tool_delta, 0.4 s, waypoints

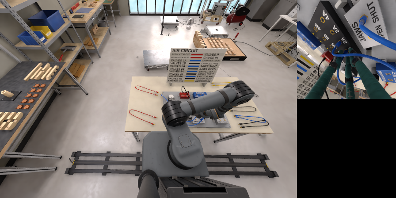R 422 848 420, -7 87 49, 13 50 -86, 24. Base. Head 0 57. Camera 911, 0 84 54, 100 0 0

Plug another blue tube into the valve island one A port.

R500496474501501500501 B500499500 E497500
